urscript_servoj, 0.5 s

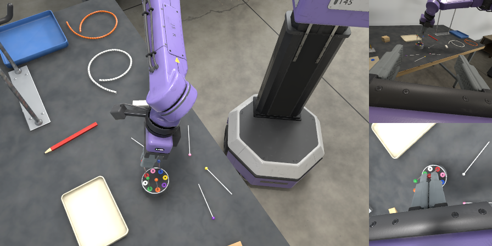R joints 123 68 45 87 61 80 76, 561 -521 125, 22 -27 -94, -97 -18 -18, 6. L joints 123 37 38 98 63 -62 69, 520 26 274, 0 -100 -7, -100 0 -1, 94. Torso joints 776. Camera 845 -414 785, -51 -4 -86, -10 100 1
servoj([2.1419, 1.1847, 0.7773, 1.5102, 1.0578, 1.4022, 1.3334]) # right
rq_move(240) # right
servoj([2.1451, 0.6517, 0.6553, 1.7181, 1.0955, -1.0815, 1.2011]) # left
rq_move(0) # left
set_torso([0.776])

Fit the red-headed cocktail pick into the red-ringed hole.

servoj([2.1070, 1.1807, 0.7775, 1.5046, 1.0635, 1.3626, 1.3591]) # right
rq_move(255) # right
